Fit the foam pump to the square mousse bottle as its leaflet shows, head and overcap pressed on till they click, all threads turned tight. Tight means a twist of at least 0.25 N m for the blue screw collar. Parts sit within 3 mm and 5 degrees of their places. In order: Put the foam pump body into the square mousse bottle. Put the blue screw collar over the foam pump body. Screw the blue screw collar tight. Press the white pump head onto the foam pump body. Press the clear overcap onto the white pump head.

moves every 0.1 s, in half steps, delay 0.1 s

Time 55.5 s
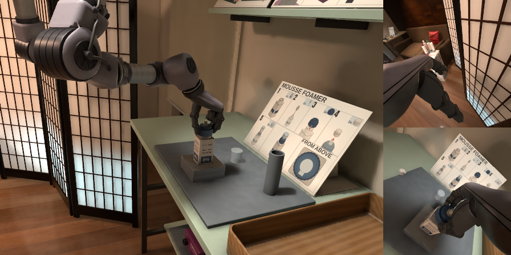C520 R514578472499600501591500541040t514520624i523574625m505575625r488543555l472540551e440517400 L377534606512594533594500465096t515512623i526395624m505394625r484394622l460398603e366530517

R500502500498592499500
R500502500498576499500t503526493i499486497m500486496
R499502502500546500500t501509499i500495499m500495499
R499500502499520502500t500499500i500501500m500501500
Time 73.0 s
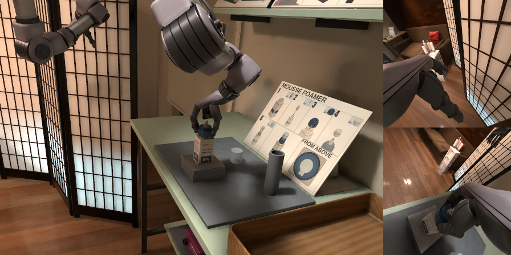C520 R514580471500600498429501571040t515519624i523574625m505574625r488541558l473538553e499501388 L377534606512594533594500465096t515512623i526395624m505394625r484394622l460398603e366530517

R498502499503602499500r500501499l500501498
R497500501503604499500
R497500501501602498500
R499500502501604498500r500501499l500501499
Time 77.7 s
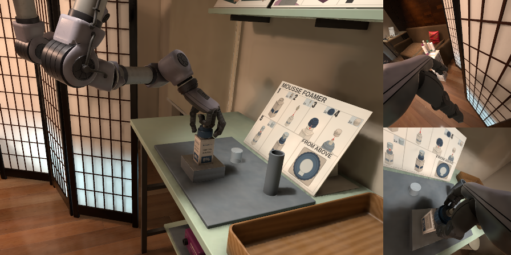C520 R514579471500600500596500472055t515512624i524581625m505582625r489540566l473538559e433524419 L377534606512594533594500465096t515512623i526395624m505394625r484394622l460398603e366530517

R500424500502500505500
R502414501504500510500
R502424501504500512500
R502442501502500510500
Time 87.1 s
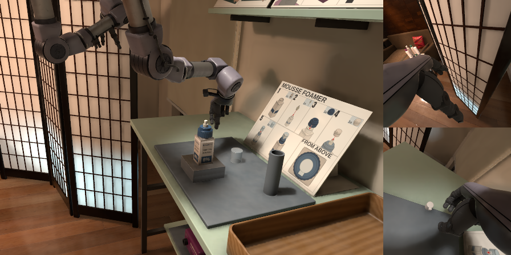C520 R526596533501600500484500599035t515522624i523572626m505572626r489540566l473538559e473525461 L407534610519594530584500446096t515512623i526395624m505394625r484394622l460398603e378530525

R456530536500464502500
R468532527500468502500
R480530519500476500500
R488522510500486500500
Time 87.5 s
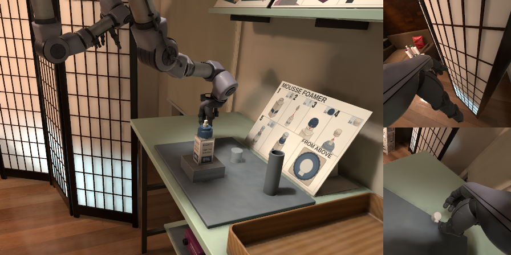C520 R519602539500600500461500592035t515522624i523572626m505572626r489540566l473538559e477520469 L407534610519594530584500446096t515512623i526395624m505394625r484394622l460398603e378530525

R493510505500492500500
R498504502
hold
R500500500
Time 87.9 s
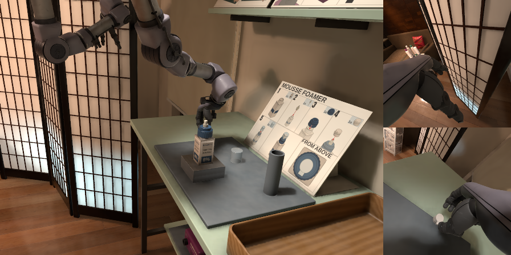C520 R518604540500600500458500591035t515522624i523572626m505572626r489540566l473538559e479519471 L407534610519594530584500446096t515512623i526395624m505394625r484394622l460398603e378530525

hold
R500498500
R500484500
R500470500
R500466500
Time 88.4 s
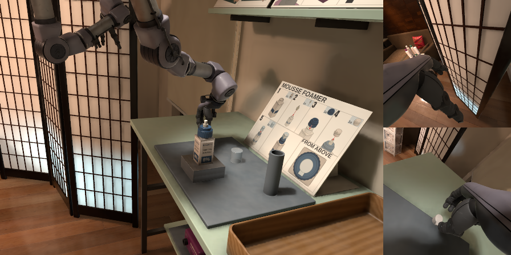C520 R518601540500600500458500591035t515522624i523572626m505572626r489540566l473538559e477520470 L407534610519594530584500446096t515512623i526395624m505394625r484394622l460398603e378530525

R500468500
R500480500
hold
hold
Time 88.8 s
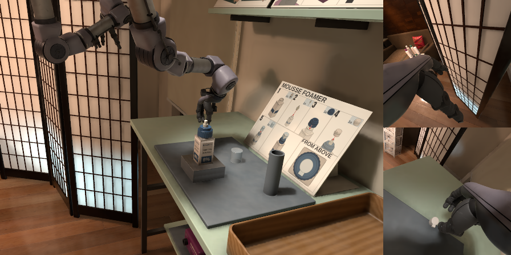C520 R518596540500600500458500591035t515522624i523572626m505572626r489540566l473538559e475521469 L407534610519594530584500446096t515512623i526395624m505394625r484394622l460398603e378530525

B499501501
B494504511
B484509528
B473513546
B467516556
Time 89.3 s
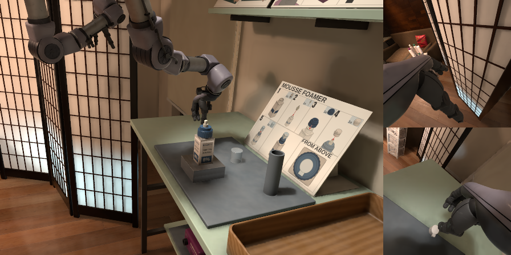C520 R510596544500600500454500589035t515522624i523572626m505572626r489540566l473538559e472521470 L395534608517594531587500451096t515512623i526395624m505394625r484394622l460398603e372530523

B467516556
B473514545
B484508527
hold
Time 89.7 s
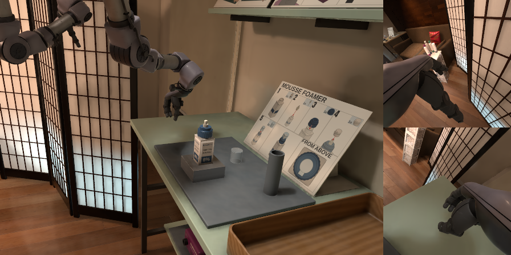C520 R481597553500600499440500580035t515522624i523572626m505572626r489540566l473538559e454521475 L358534598512594533594500465096t515512623i526395624m505394625r484394622l460398603e347530510

hold
hold
hold
hold
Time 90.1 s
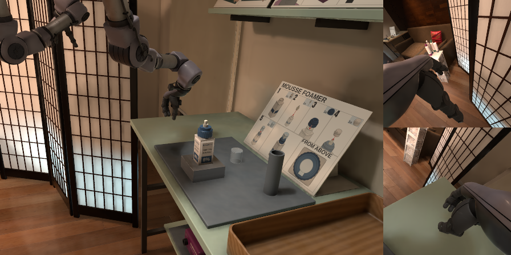C520 R482596553500600500441500580035t515522624i523572626m505572626r489540566l473538559e455521475 L359534599512594533594500465096t515512623i526395624m505394625r484394622l460398603e348530510

hold
R516496518500514500500
R534492534500528500500
R550488541500534500500
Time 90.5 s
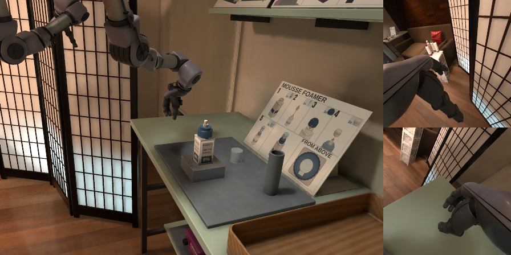C520 R485595557500600500449500586035t515522624i523572626m505572626r489540566l473538559e457520477 L359534599512594533594500465096t515512623i526395624m505394625r484394622l460398603e348530510

R557490535500536500500
R561496525501538498500
R567500517501540498500
R568504504501538498500
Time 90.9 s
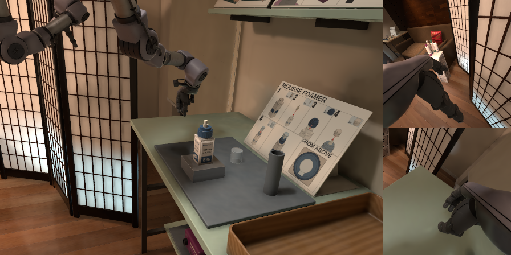C520 R496594562500600499471501596035t515522624i523572626m505572626r489540566l473538559e461517480 L359534599512594533594500465096t515512623i526395624m505394625r484394622l460398603e348530510

R570508493500538500500
R562512481502538501500
R559516468501540498500
R547520455501540498500
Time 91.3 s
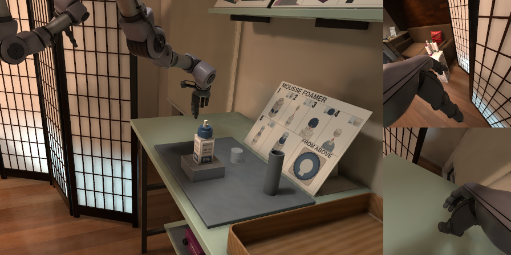C520 R512597559499600500502500600035t515522624i523572626m505572626r489540566l473538559e467516478 L359534599512594533594500465096t515512623i526395624m505394625r484394622l460398603e348530510

R539522449501538498500
R527524440501538498500
R514522441500538500500
R502520444500534500500
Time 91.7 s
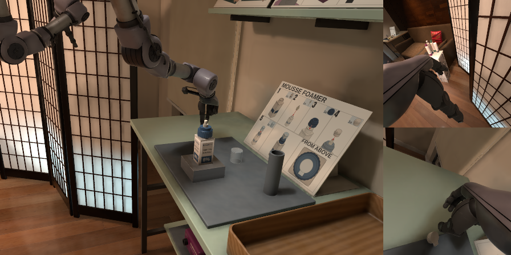C520 R518601547500600500530500595035t515522624i523572626m505572626r489540566l473538559e463523468 L359534599512594533594500465096t515512623i526395624m505394625r484394622l460398603e348530510

R497516455501526498500
R496510472501516498500
R497506486500508500500
hold
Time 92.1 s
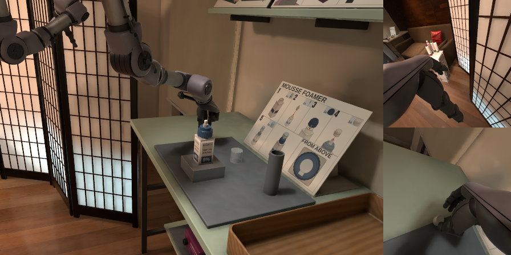C520 R518604540500600501543500590035t515522624i523572626m505572626r489540566l473538559e459526462 L359534599512594533594500465096t515512623i526395624m505394625r484394622l460398603e348530510

hold
hold
R502518501498500499500
R503538499t500502500i500498500m500498500
R501542498t500505500i499494500m500494500
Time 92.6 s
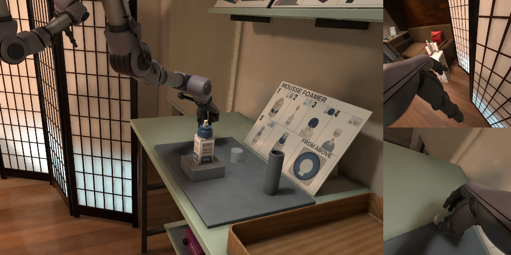C520 R518606540500600500543500590035t515522624i523572626m505572626r489540566l473538559e460525464 L359534599512594533594500465096t515512623i526395624m505394625r484394622l460398603e348530510

R501536498t500505500
R500520500t500505500i499494500m500494500
Rt500504500i499494500m500494500
Rt500504500i499494500m500494500
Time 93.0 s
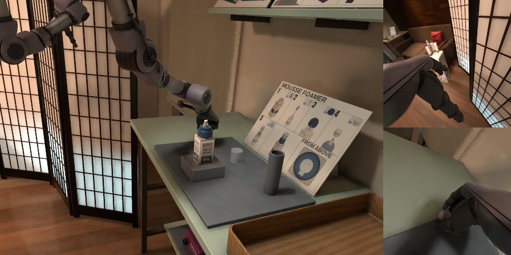C520 R518612540500600500543500590022t515528624i522565626m505565626r489540566l473538559e462524466 L359534599512594533594500465096t515512623i526395624m505394625r484394622l460398603e348530510

Rt500499500i500498500m500494500
Rt500502499i500497499m500499499
Rt502515496i499492497m500494497r500500499l500500499
Rt503528490i499487495m500490494r500500497l500500497
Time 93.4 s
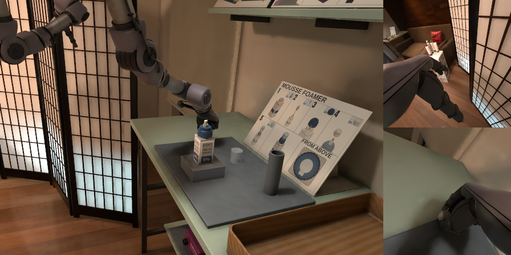C520 R518612540500600500543500590019t515527624i522562626m505560626r489540566l473538559e462524466 L359534599512594533594500465096t515512623i526395624m505394625r484394622l460398603e348530510

Rt504532487i499484494m500487493
Rm500487494r500500497l500500498
Ri499483494m500486494r500500497l500500498
R500496500t504530487i499482493m500486493l500500498
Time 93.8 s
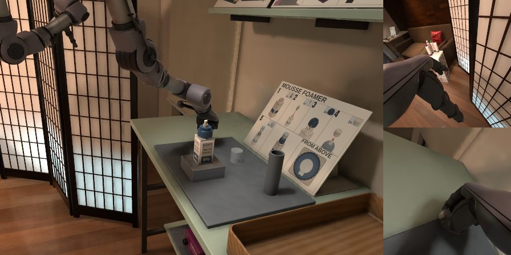C520 R518612540500600500543500590015t515531624i522561625m505560625r489540562l473538556e462524466 L359534599512594533594500465096t515512623i526395624m505394625r484394622l460398603e348530510

R500478500500504500500t504531487m500485493r500500497l500500498
R501456498500508500500i498481493l500501498
R504442491500520500500t504532486i498481492m500484492r500501497l500501498
R506444481500530500500l500501498
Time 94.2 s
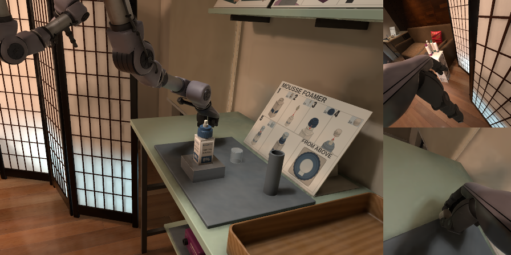C520 R518606540500600500547500588014t515531624i522561626m505560625r489540559l473538554e458526462 L359534599512594533594500465096t515512623i526395624m505394625r484394622l460398603e348530510

R505446472500536500500
R507450464500538500500r500501499l500501498
R508452460500538500500
R510454456498538499500
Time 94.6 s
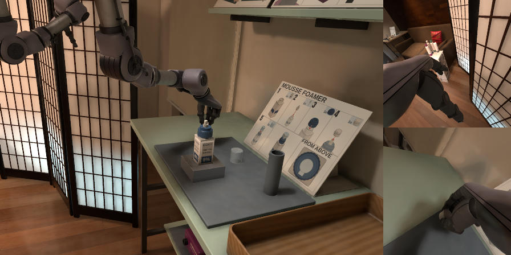C520 R519595533500600500569500573014t514531624i522561625m505560625r488542557l472539551e451529454 L359534599512594533594500465096t515512623i526395624m505394625r484394622l460398603e348530510

R510456454498538499500
R509460454500536500500
R507462453500538500500
R506464450497538501500r500501499l500501500
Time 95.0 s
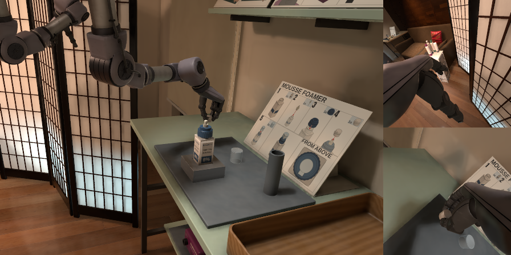C520 R521585523500600500586500551014t514531624i522561625m505560625r488542557l472540551e447530449 L359534599512594533594500465096t515512623i526395624m505394625r484394622l460398603e348530510

R506464450497538501500
R506466448500536500500
R505468448500536500500
R503468447498536499500
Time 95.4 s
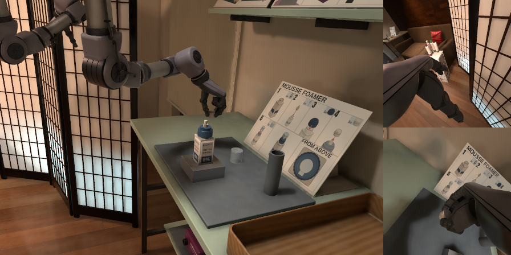C520 R522578512500600500597500526014t514531624i522561625m505560625r488543556l472541551e445531444 L359534599512594533594500465096t515512623i526395624m505394625r484394622l460398603e348530510

R501468446498538499500
R500470444500538500500
R497474445499536502500
R496476442497538501500
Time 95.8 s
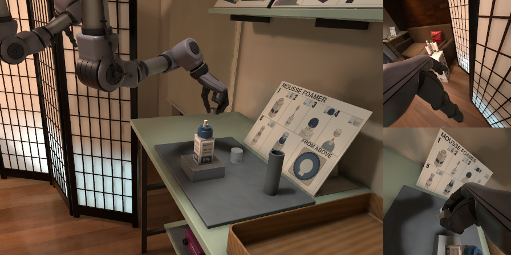C520 R522571501500600501600500498014t514531624i522561625m505560625r488543556l472541551e443532439 L359534599512594533594500465096t515512623i526395624m505394625r484394622l460398603e348530510

R495476444498538499500
R492478442498538499500
R488482441499538502500
R485486442499536502500
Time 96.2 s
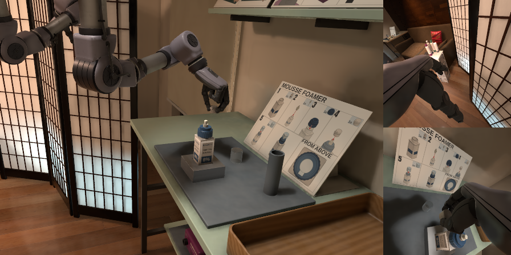C520 R521566488501600500596500471014t514531624i522561625m505560625r488543556l472541551e443532435 L359534599512594533594500465096t515512623i526395624m505394625r484394622l460398603e348530510

R482488440497536501500
R478492443497536501500
R478498454500532500500
R479500461500526500500
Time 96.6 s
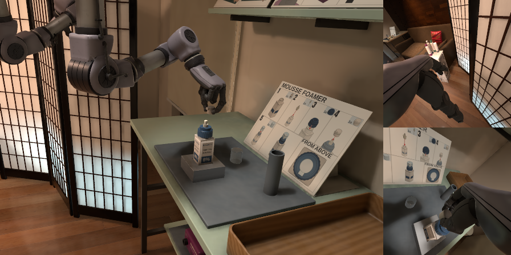C520 R517563476500600500584500446014t514531624i522561625m505560625r488543556l472541551e441531429 L359534599512594533594500465096t515512623i526395624m505394625r484394622l460398603e348530510

R486500477499516502500
R494500489497510501500
R499500497
hold
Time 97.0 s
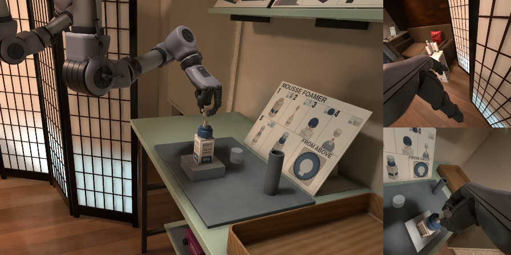C520 R514563472500600500578500437014t514531624i522561625m505560625r488543556l472541551e441531428 L359534599512594533594500465096t515512623i526395624m505394625r484394622l460398603e348530510

hold
hold
R497506501496500490500t506532486
R497512501491502479500
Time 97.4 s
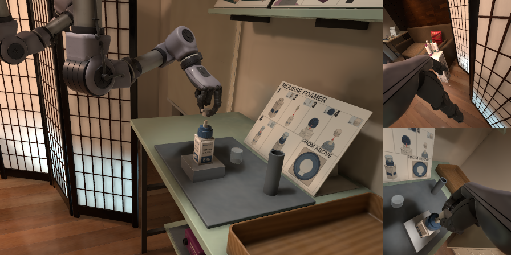C520 R514563472501600499578499437014t514531624i522561625m505560625r488543556l472541551e441531428 L359534599512594533594500465096t515512623i526395624m505394625r484394622l460398603e348530510

R495518502492502484500
R497522501495500491500
R500520500
R498518499501500498500
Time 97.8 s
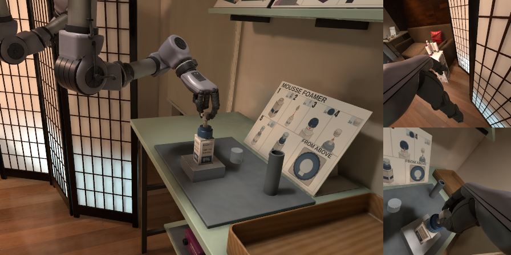C520 R514568472511599494577488437014t515531624i522561625m505559625r488543556l472541551e435531430 L359534599512594533594500465096t515512623i526395624m505394625r484394622l460398603e348530510

R500510500
hold
hold
hold
R500512500
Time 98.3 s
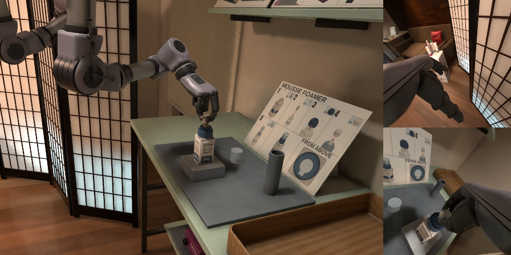C520 R514569472512599495576487437014t515531624i522561625m505559625r488543556l472541551e435531430 L359534599512594533594500465096t515512623i526395624m505394625r484394622l460398603e348530510

R500520500
R498522499
R498524499
R500518500
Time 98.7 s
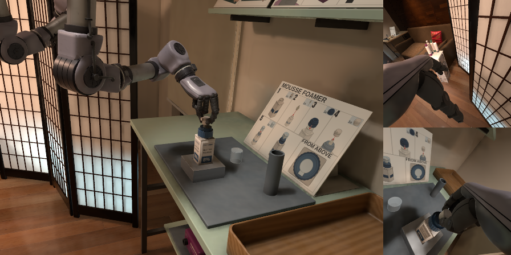C520 R514571472512599494576487437014t515531624i522560625m505559624r488543556l472541551e435531429 L359534599512594533594500465096t515512623i526395624m505394625r484394622l460398603e348530510

hold
R498506499
R498498499
R500488500
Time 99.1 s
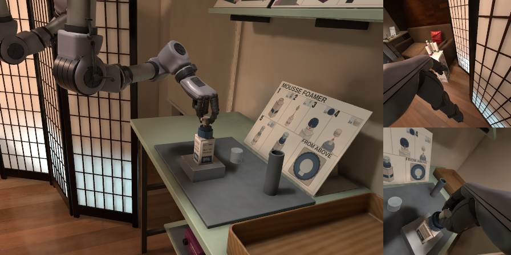C520 R514571472512599495577488437014t516531624i522561625m505559625r488543556l472541551e435531429 L359534599512594533594500465096t515512623i526395624m505394625r484394622l460398603e348530510

R500482500
R500486500
Rt503533485i499482493
hold
